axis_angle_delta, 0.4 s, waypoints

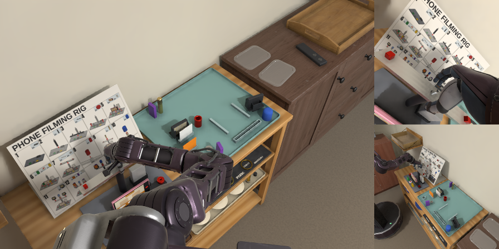R 304 -533 168, -2 -2 -100, 73 -69 0, 47, tips 12 9 104, 20 68 105, 5 69 105, -8 34 55, -18 33 50. Base. Camera -18 132 1184, 8 -65 -76, -99 -12 -1

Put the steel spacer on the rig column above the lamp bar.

position: 0.8 0.5 6.1; rotation: 0.21 -0.05 0.98 9.4; thumb: 0.0 0.0 0.0; index: 0.0 0.0 0.0; middle: 0.0 0.1 0.0; ring: 0.0 0.0 0.0; little: 0.0 -0.1 0.1
